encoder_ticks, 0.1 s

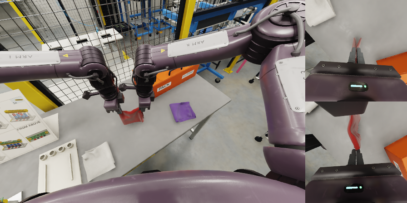R joints 111 14 -113 100 -62 18 87, 448 10 150, 0 10 -99, 100 1 0, 2. L joints 112 36 -116 110 -69 13 74, 448 127 149, 0 -5 -100, 100 0 0, 4. Torso joints 773. Base. Head -6 53. Camera 131 -6 626, 60 -6 -80, -10 -100 0
3314,2206,759,3186,1337,2249,3033,2,3326,2453,733,3305,1259,2201,2887,4,773,0,0,2048,1984,2647

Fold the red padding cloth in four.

3316,2183,742,3137,1346,2278,2935,0,3317,2464,741,3305,1252,2192,2952,0,773,0,0,2048,1984,2647
